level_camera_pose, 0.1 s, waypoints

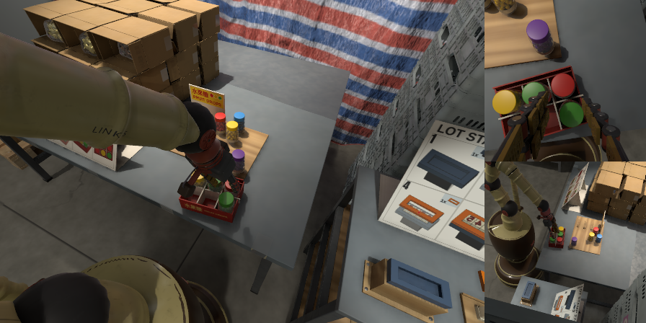R -24 496 351, 18 94 29, 86 -1 -51, 51. Base. Camera 632, 3 76 65, 100 -4 0
R494624338518594529586499449051 B500500500

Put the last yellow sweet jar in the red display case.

R495622352514594530591499459064 B501500500
